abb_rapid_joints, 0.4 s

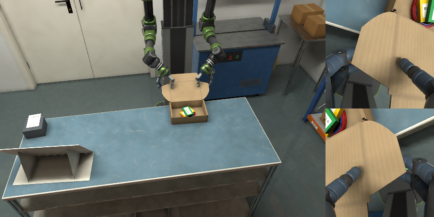R joints 3 -27 115 53 -70 87, 363 -129 926, 27 17 -95, -25 -94 -24, 54, tips 0 -36 145, 12 35 147, -12 34 147. L joints 3 -27 115 54 -70 87, 364 128 925, 28 -17 -94, 25 -94 25, 54, tips 0 36 145, 12 -36 147, -12 -35 146. Torso joints 778. Base. Camera 1755 -231 2055, -72 4 -69, 8 100 -3
T_ROB_R: MoveAbsJ [3.4,-27.0,115.3,53.4,-69.8,87.4], vmax, fine, tool0;
T_ROB_R: g_MoveTo 53.8;
T_ROB_R: Set_thumb [0.0,-36.0,145.5];
T_ROB_R: Set_index [11.5,35.4,146.6];
T_ROB_R: Set_middle [-11.5,34.5,146.8];
T_ROB_L: MoveAbsJ [3.5,-26.9,115.0,53.7,-69.7,86.8], vmax, fine, tool0;
T_ROB_L: g_MoveTo 54.4;
T_ROB_L: Set_thumb [0.0,36.2,144.9];
T_ROB_L: Set_index [11.5,-35.9,146.7];
T_ROB_L: Set_middle [-11.5,-34.7,146.4];
Set_torso [777.6];
Set_base [0.0,0.0,0.0];

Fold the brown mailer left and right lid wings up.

T_ROB_R: MoveAbsJ [3.8,-24.3,116.3,51.3,-84.4,75.7], vmax, fine, tool0;
T_ROB_R: g_MoveTo 53.7;
T_ROB_R: Set_thumb [0.0,-36.2,145.3];
T_ROB_R: Set_index [11.5,34.7,146.5];
T_ROB_L: MoveAbsJ [3.7,-24.1,116.0,51.3,-84.5,75.6], vmax, fine, tool0;
T_ROB_L: g_MoveTo 53.9;
T_ROB_L: Set_thumb [0.0,36.2,145.9];
T_ROB_L: Set_index [11.5,-34.6,146.4];
T_ROB_L: Set_middle [-11.5,-34.7,146.3];
Set_base [0.2,0.0,0.0];
